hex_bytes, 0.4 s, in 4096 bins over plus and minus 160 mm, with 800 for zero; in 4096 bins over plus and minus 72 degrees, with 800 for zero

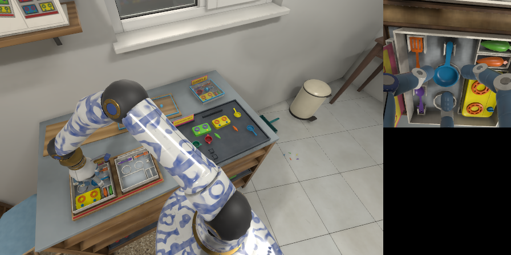R -403 729 286, -3 100 -2, -1 -2 -100, 40, tips 0 -28 146, 25 15 147, -24 14 147. Base. Camera 781, 0 79 61, 100 0 0

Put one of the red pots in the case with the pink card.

AAB5CF6A283481E89BE118008537F57A77C67EA8567CB7EB800800800
